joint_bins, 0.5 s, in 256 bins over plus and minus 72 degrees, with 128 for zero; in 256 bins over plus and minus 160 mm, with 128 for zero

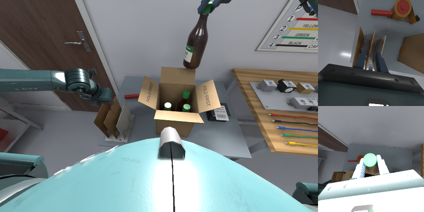R joints 99 29 -68 77 -107 80 28, 641 -121 572, 62 25 -75, 34 -94 -2, 33. L joints 103 65 -124 122 -118 59 66, 440 283 253, 36 1 -93, 0 -100 -1, 28. Torso joints 483. Base. Head 5 52. Camera 105 5 683, 61 5 -79, 8 -100 0

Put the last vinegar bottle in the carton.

130 123 125 159 127 135 158 1 128 128 128 128 128 128 128 65 128 128 128 128 128 128
